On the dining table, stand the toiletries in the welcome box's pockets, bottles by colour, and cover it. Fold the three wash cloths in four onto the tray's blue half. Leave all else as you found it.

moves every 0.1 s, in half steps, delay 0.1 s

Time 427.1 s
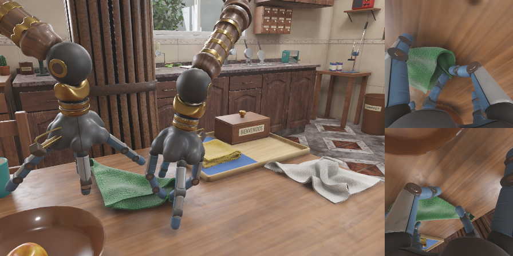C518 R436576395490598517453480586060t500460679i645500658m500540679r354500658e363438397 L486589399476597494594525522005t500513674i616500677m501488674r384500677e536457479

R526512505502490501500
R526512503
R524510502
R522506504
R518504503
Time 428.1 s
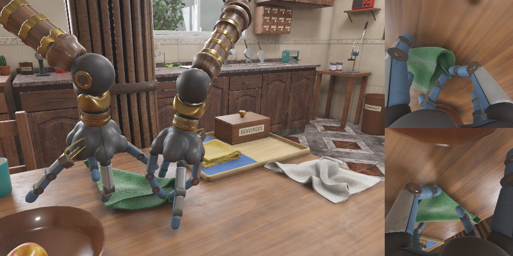C518 R445581396488598518448478583060t500460679i645500658m500540679r354500658e375443398 L486589399476597494594525522005t500513674i616500677m501488674r384500677e536457479

hold
hold
R503498505
R506498508
R508500510
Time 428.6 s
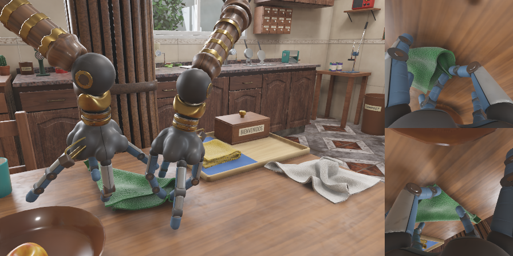C518 R445581396488598518448479583060t500460679i645500658m500540679r354500658e376442397 L486589399476597494594525522005t500513674i616500677m501488674r384500677e536457479

R508502510
R506502508
R505504505
R503508503
R499510502
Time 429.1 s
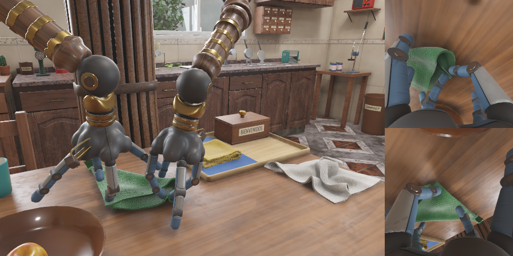C518 R447582397488598518448479583060t500460679i645500658m500540679r354500658e377444398 L486589399476597494594525522005t500513674i616500677m501488674r384500677e536457479

R498510501
R498508501
R498508501
R496508501
R496508501
